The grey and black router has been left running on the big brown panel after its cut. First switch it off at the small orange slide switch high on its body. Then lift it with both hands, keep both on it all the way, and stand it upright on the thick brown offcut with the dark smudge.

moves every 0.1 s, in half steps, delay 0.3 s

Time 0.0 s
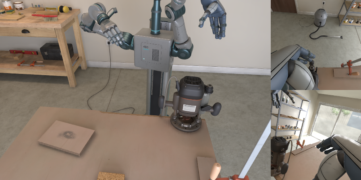C537 R479601489550583475521460411093t515490622i521603619m504605623r487605619l472601598e413612590 L574570438474575439414454479093t515510622i521397619m504395623r487394619l472398598e551575532

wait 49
L498506496502504498500
L494514490508508498500
L492522482512512496500e516498486
L490530476514516494500e522498484
L484536474518522494500e524500480
L480540474520528494500e526500474
L478542472522532494500e530500470
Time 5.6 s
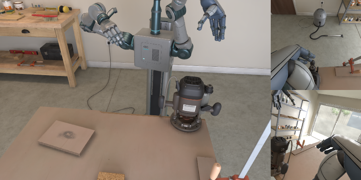C537 R479601489550583475521460411093t515490622i521603619m504605623r487605619l472601598e413612590 L572574436472579446411457482093t515510622i521397619m504395623r487394619l472398598e554575529

L476542470522536494500e536502465
L476540472520540494500e540504465
L476534474518544496500e542508465
L478526476516546498500e545510463
L482518480512546500500e547512463
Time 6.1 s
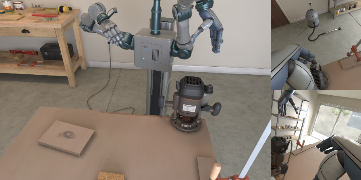C537 R479601489550583475521460411093t515490622i521603619m504605623r487605619l472601598e413612590 L566586429465589472407464501093t515510622i521397619m504395623r487394619l472398598e563575520

L490510482508544502500e550514467
L500502484504542506500e550516467
L510492486500540508500e552518469
L522486488498538510500e552520471
L534484488496534512500e552520473
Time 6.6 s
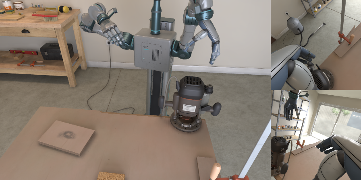C537 R479601489550583475521460411093t515490622i521603619m504605623r487605619l472601598e413612590 L562591424460592499414463536093t515510622i521397619m504395623r487394619l472398598e576579510

L544482487492528512500e552522477
L554482489492524512500e550524481
L560484493492520514500e546522485
L566490493490516514500e546522489
L568492495490512514500e542524491
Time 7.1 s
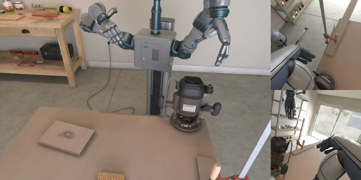C537 R479601489550583475521460411093t515490622i521603619m504605623r487605619l472601598e413612590 L570587421453588510434458562093t515510622i521397619m504395623r487394619l472398598e589585503

L566496497492510512500e536522491
L560500497494506510500e530518494
L552502499496504508500e526516496
L542502501496504508500e522512498
L532504500e516510500
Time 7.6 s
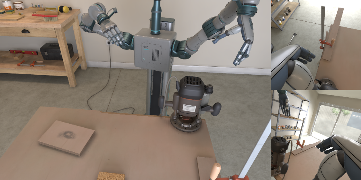C537 R479601489550583475521460411093t515490622i521603619m504605623r487605619l472601598e413612590 L588585420443582510448455573093t515510622i521397619m504395623r487394619l472398598e600591501

L520504500498500502500e508506500
L508502500e504502500
hold
hold
hold
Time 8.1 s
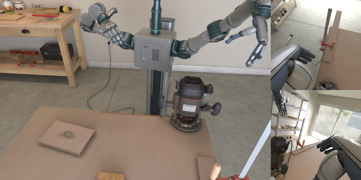C537 R479601489550583475521460411093t515490622i521603619m504605623r487605619l472601598e413612590 L597586420439579509452455575093t515510622i521397619m504395623r487394619l472398598e604593501

hold
hold
hold
hold
hold
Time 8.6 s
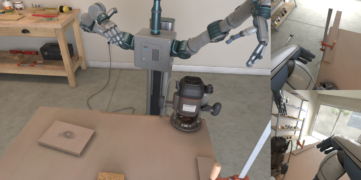C537 R479601489550583475521460411093t515490622i521603619m504605623r487605619l472601598e413612590 L597586420439579509452455575093t515510622i521397619m504395623r487394619l472398598e604593501

hold
hold
hold
hold
hold
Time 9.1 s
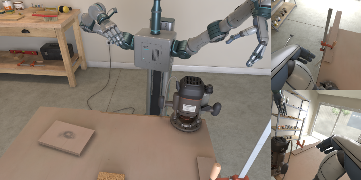C537 R479601489550583475521460411093t515490622i521603619m504605623r487605619l472601598e413612590 L597586420439579509452455575093t515510622i521397619m504395623r487394619l472398598e604593501

hold
hold
hold
hold
hold
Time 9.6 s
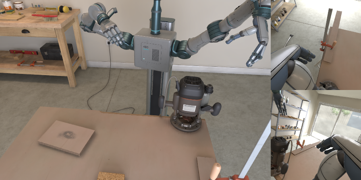C537 R479601489550583475521460411093t515490622i521603619m504605623r487605619l472601598e413612590 L597586420439579509452455575093t515510622i521397619m504395623r487394619l472398598e604593501

hold
hold
hold
hold
hold
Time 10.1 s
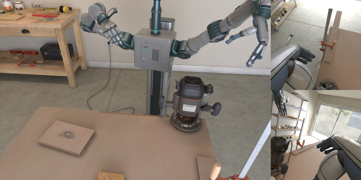C537 R479601489550583475521460411093t515490622i521603619m504605623r487605619l472601598e413612590 L597586420439579509452455575093t515510622i521397619m504395623r487394619l472398598e604593501

hold
hold
hold
hold
hold
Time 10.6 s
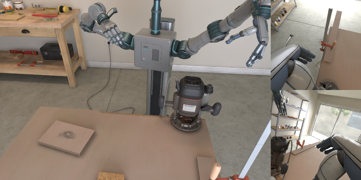C537 R479601489550583475521460411093t515490622i521603619m504605623r487605619l472601598e413612590 L597586420439579509452455575093t515510622i521397619m504395623r487394619l472398598e604593501

hold
hold
hold
hold
hold
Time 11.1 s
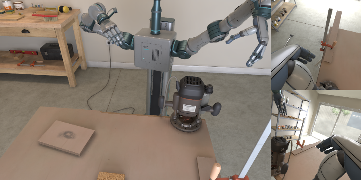C537 R479601489550583475521460411093t515490622i521603619m504605623r487605619l472601598e413612590 L597586420439579509452455575093t515510622i521397619m504395623r487394619l472398598e604593501

hold
hold
hold
hold
hold
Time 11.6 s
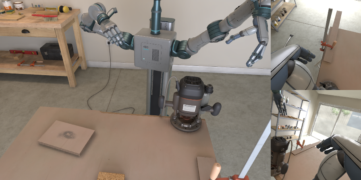C537 R479601489550583475521460411093t515490622i521603619m504605623r487605619l472601598e413612590 L597586420439579509452455575093t515510622i521397619m504395623r487394619l472398598e604593501

hold
hold
hold
hold
hold
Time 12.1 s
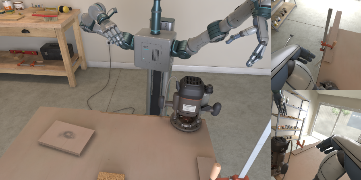C537 R479601489550583475521460411093t515490622i521603619m504605623r487605619l472601598e413612590 L597586420439579509452455575093t515510622i521397619m504395623r487394619l472398598e604593501

hold
hold
hold
hold
hold
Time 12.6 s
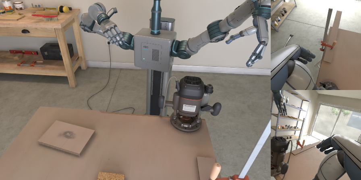C537 R479601489550583475521460411093t515490622i521603619m504605623r487605619l472601598e413612590 L597586420439579509452455575093t515510622i521397619m504395623r487394619l472398598e604593501

hold
R500504500 L500504500e500504500
R500514500e500514500 L500514500e500516500
R500530500e500530500 L500528500e500530500
R500542500e500540500 L500542500e508540504
